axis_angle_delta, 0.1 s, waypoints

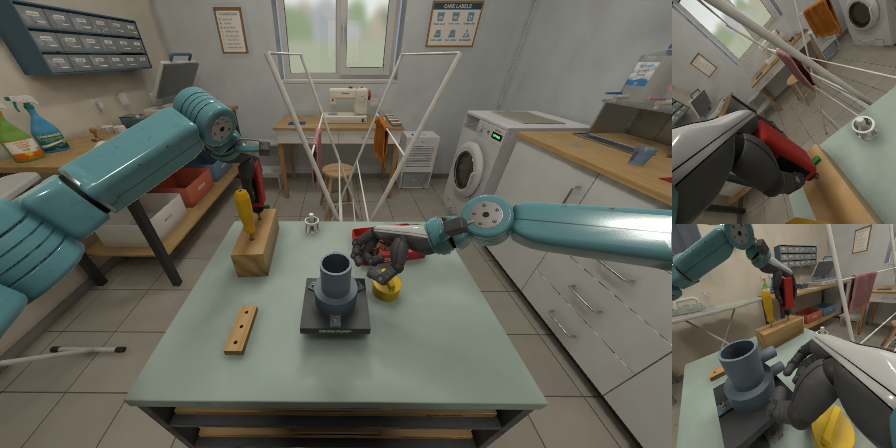R 506 -48 955, -40 62 -67, 84 55 1, 10, tips 18 29 106, 18 65 107, 6 43 74. L 722 201 1015, 6 2 -100, -100 -6 -6, 39, tips 16 -20 124, 23 -79 126, 7 -71 126. Base. Head 0 35. Camera 196 0 1284, 82 0 -57, 0 -100 0

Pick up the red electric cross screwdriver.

right position: 0.9 -1.4 1.9; gripper: 1.1; thumb: 0.0 0.0 0.0; index: 0.0 0.0 0.0; middle: 0.0 0.0 0.0
left position: 0.1 0.0 4.3; rotation: -0.93 0.38 0.02 0.5; gripper: 2.4; thumb: 0.1 -2.7 -0.7; index: 0.0 0.0 0.0; middle: -0.1 1.8 -0.6
base: 0.0 0.0 0.0
head: -0.1 0.3
